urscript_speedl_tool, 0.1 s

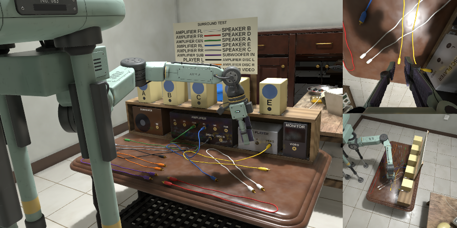R 253 437 1098, 20 98 -8, 36 0 93, 23. Base. Camera 562, -2 28 96, 100 8 0

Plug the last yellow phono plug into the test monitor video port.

speedl(in_tool([-0.169, 0.005, 0.155, 0.11, -0.06, 0.43]), a=5)
rq_move(207)
set_base([0.000, 0.000, 0.00])
